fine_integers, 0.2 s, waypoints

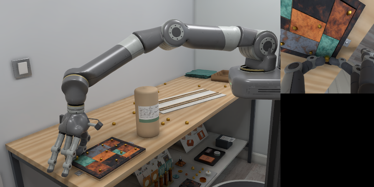R 727 416 25, 10 6 -99, 12 99 7, 10, tips 0 -18 158, 30 109 169, 0 15 160, -30 105 172. Base. Camera 268 1203 510, 24 -93 -28, -97 -23 -5
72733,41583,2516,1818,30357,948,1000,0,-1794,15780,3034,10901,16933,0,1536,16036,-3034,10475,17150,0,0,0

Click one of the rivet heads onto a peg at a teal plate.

72740,41595,2321,1801,30346,649,0,0,-1224,15481,3034,10401,17233,0,545,15590,-3034,9775,17450,-3,0,-3
